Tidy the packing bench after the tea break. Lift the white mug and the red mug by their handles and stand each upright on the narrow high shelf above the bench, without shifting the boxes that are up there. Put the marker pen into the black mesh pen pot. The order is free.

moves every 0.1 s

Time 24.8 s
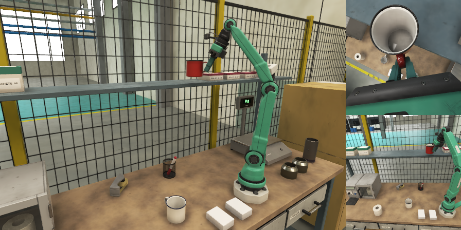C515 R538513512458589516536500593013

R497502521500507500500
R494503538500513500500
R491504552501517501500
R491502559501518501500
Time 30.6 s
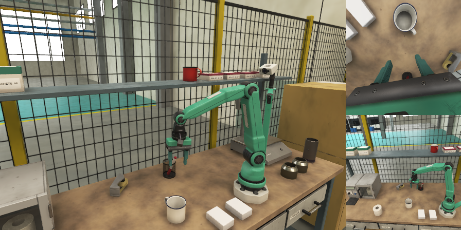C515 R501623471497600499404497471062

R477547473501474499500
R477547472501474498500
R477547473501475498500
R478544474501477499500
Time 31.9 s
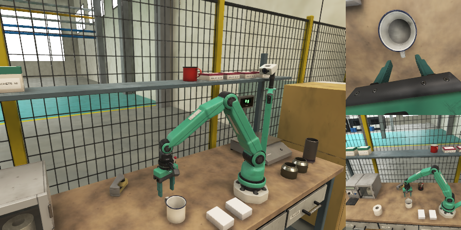C515 R489649456500600500429500430062

R500530499500502500500
R500535499
R500535499
R500530499
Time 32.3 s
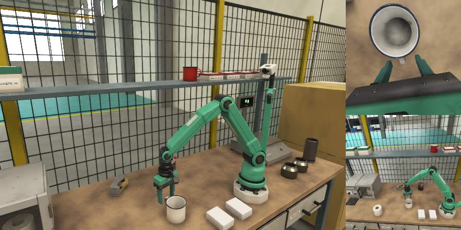C515 R489659456500600500427500431062

R500525500
R500518500
R500512500
hold
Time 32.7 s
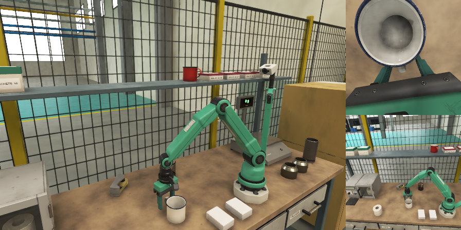C515 R489666456500600500427500431062

R500503500
hold
R500500500500500500460
R500500500500500500460
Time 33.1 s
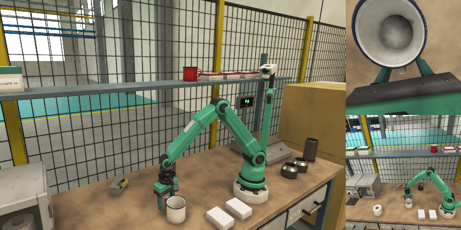C515 R489667456500600500427500431062

R500500500500500500460
R500500500500500500460
R500500500500500500468
hold
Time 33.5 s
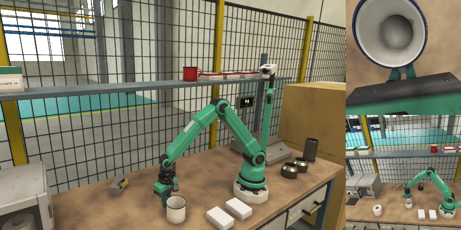C515 R489667456500600500427500431013

hold
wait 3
R500495500
R500491500500502500500
R500490501500506500500
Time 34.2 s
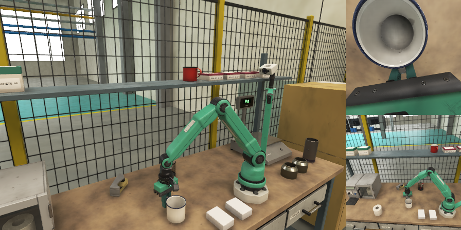C515 R489666456500600500427500432013

R500493501500510500500
R501496501500515500500
R501498502500518500500
R501499502500520500500
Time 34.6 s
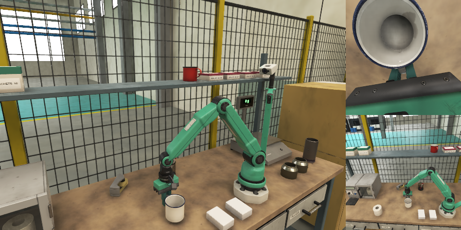C515 R489664456500600500418500442013

R501499502500521499500
R501500502500519499500
R501500501500520500500
R501500501500531500500
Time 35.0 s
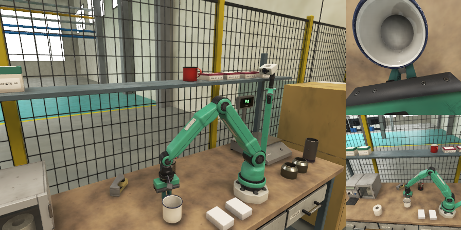C515 R489664457500600500408500462013

R500499500500545500500
R500499500500556500500
R500499500500561500500
R500500500500563500500
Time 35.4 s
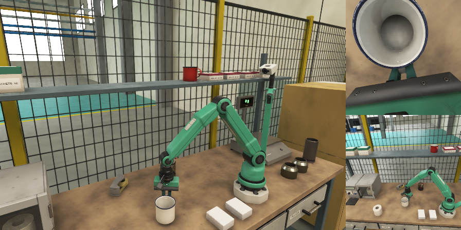C515 R489664457500600500401500515013

R500500500500564500500
R500500500500564500500
R500499500500564500500
R500499500500563500500
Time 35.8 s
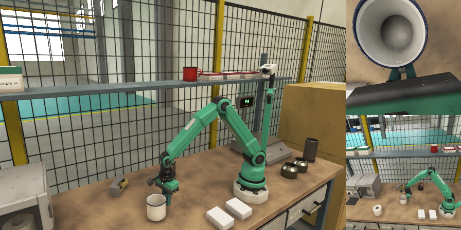C515 R489664457500600500435500576013

R500502500500548500500
R500505500499529501500
R500507500
R500507500500504501511
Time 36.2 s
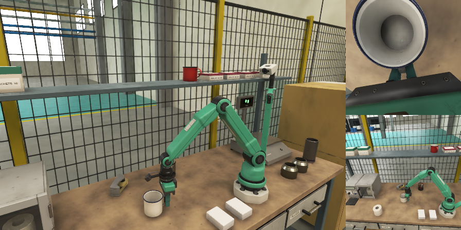C515 R490665457500600500472500596013

hold
hold
hold
R500501500500500500500
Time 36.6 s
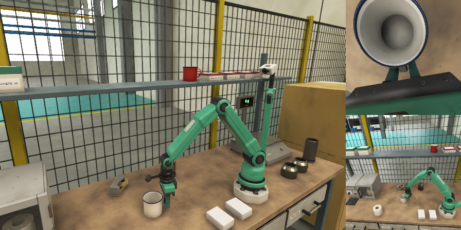C515 R489666457500600500473500596024

R499500500499500504500
R499500500497500509500
R498499499496500515500
R497498499494500520500
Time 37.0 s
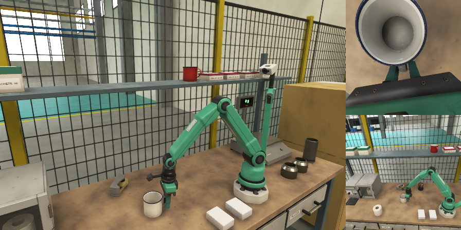C515 R489667457492600498473500596024

R497498499494500522500
R497497499493500524500
R497497499493500524500
R497496499493500524500
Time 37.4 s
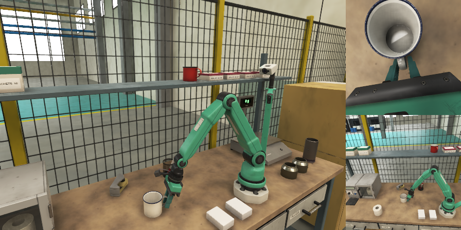C515 R488666457467594491473500596024

R497496499494500522500
R498495499494500520500
R499496500496500514500
hold
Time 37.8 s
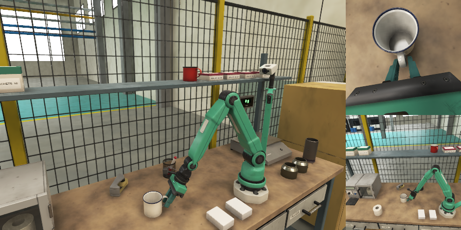C515 R487665456447583485473500596024

hold
R499500500500500501476
hold
hold
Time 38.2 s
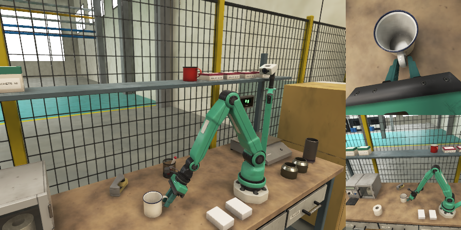C515 R487664457445582484473500596024

R500500500
hold
hold
R500492500
R500482500
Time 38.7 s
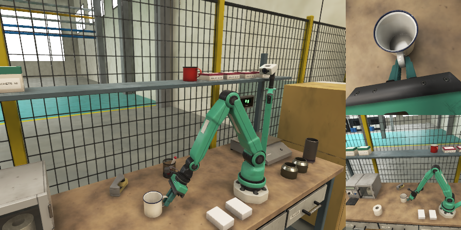C515 R487664457445582485473500596013

R501467500
R503454501
R505442502
R507434503
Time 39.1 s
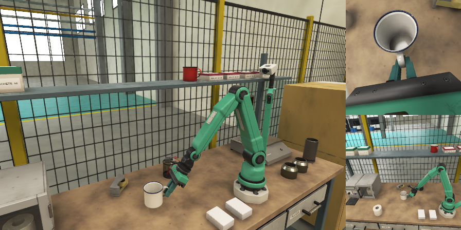C515 R488649457445582485473500596013

R508429504
R510428505500501500500
R510428505
R511428506
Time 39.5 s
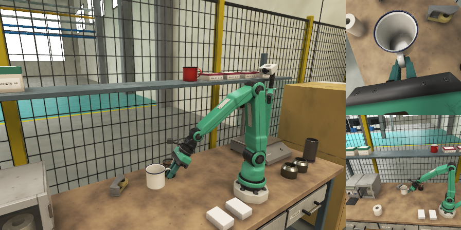C515 R491626458445582485473500596013

R510428506500501501500
R510428506
R510428506
R510428506500501501500
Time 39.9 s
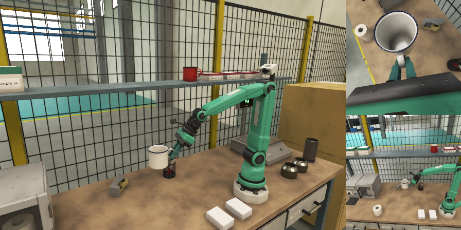C515 R495603460445582485474500597013

R510428507
R510428508500502500500
R510429509500502500500
R509429509
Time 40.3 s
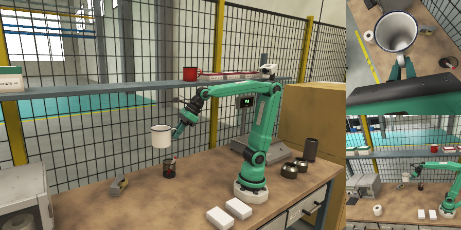C515 R498580463445582486476500597013

R509429510500502501500
R509428511500503501500
R509428512
R508429513500503501500
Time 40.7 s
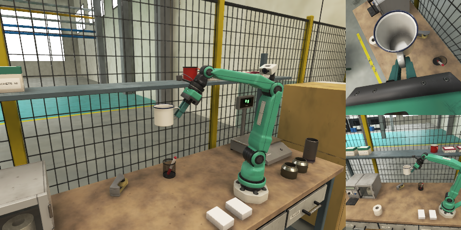C515 R501557466444582488478500598013

R507430515500504501500
R507430517500505501500
R506431520500506500500
R505432524500507500500
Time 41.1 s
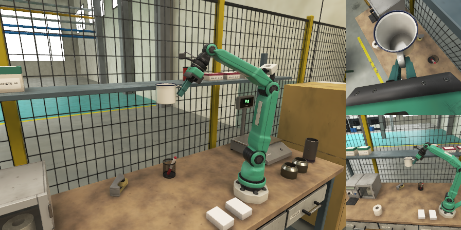C515 R503535472444582490483500599013

R502437530500508501500
R499442536500510501500
R496453541500512501500
R494464544500513501500
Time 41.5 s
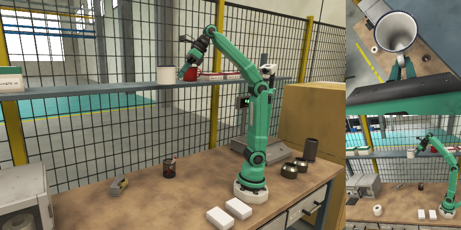C515 R503517483443582497495500600013

R494478536500511501500
hold
hold
hold
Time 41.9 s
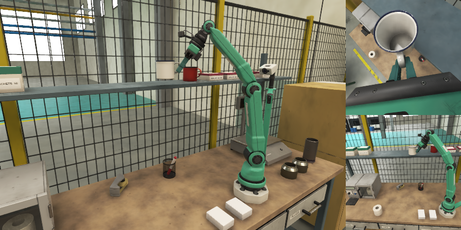C515 R502513490443582501502500600013

hold
hold
R497500515500504501500
R494500531500509501500
R491502548500513501500
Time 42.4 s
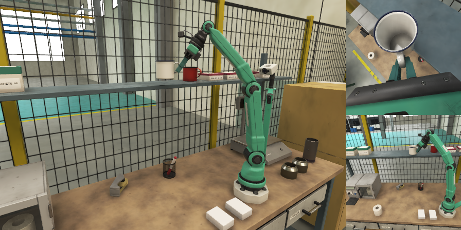C515 R501514493443582503506500600013

R490504557500515501500
R489508559500515500500
R489510556500514500500
R486509547500511500500
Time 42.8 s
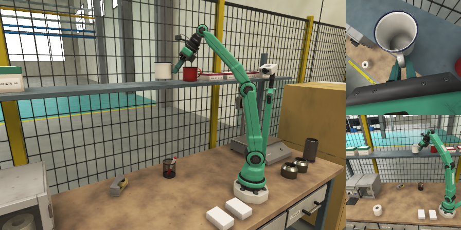C515 R497516511444582512522500598013

R485506538500509501500
R487509525
R492513514
R497515506
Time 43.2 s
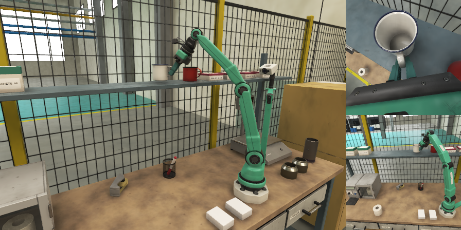C515 R493519521445582517530500595013

R499513502500500500519
R500509500
hold
hold
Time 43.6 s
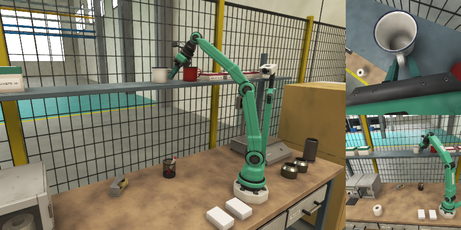C515 R493522521445582517530500595032

R500501500
hold
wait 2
R512493496
R525485492
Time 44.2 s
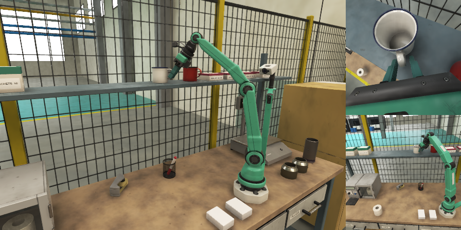C515 R494522521445582517530500595032

R540475488
R548471485
R549471485
R543474487
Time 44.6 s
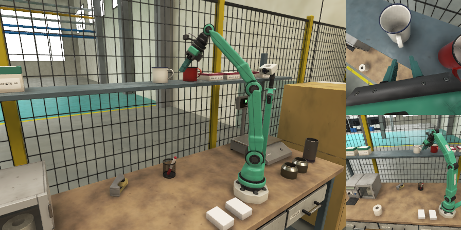C515 R509513516445582517530500595032

R529482491
R516491495
hold
hold
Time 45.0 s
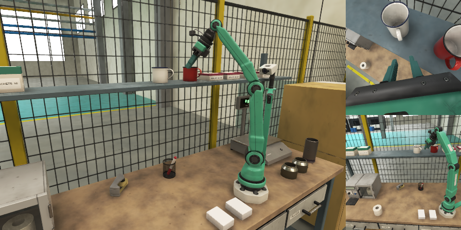C515 R515509514445582517530500595032

R500500500
hold
hold
hold
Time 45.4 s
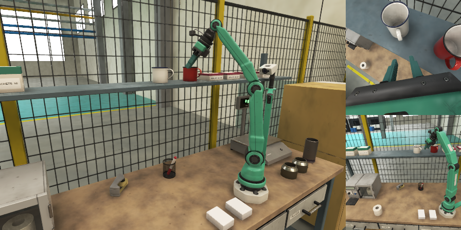C515 R514509514445582517530500595032

hold
hold
hold
hold
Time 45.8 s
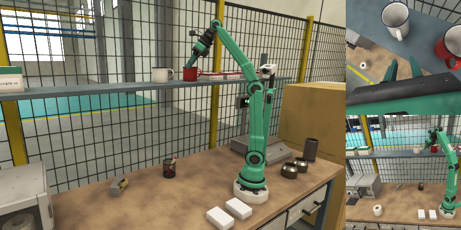C515 R514509514445582517530500595032

done
